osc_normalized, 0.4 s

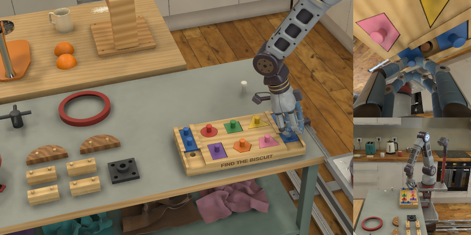R 459 -211 61, -29 18 -94, -54 -84 1, 9, tips 18 -13 146, 18 12 146, -18 7 143, -18 -4 144. Base. Camera 1068 931 1126, -17 -76 -62, -97 26 -5

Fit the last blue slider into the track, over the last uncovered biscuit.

[-0.006, -0.193, -0.001, 0.000, 0.000, 0.000, 1.00, 0.000, 0.000, 0.000, 0.000, 0.000, 0.000, 0.000, 0.000, 0.000, 0.000, 0.000, 0.000, 0.000, 0.000, 0.000]
